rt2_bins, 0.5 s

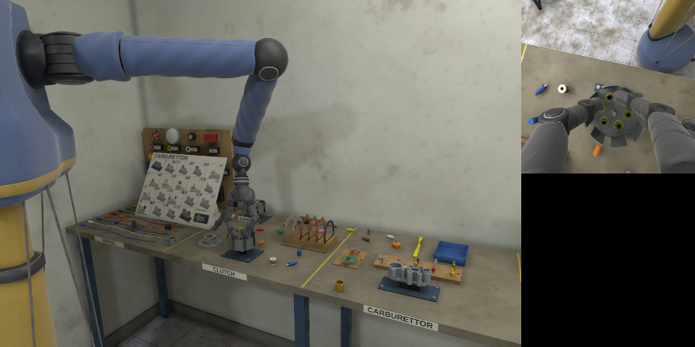R 269 -703 101, -32 5 -95, 42 90 -9, 69, tips 0 -20 177, 15 18 178, -15 126 155. Base. Camera -1080 -690 632, 97 -7 -22, -8 -100 -4

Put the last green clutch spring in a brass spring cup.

0 127 128 185 128 128 128 139 128 128 128 128 128 128 128 128 128 128 128 128
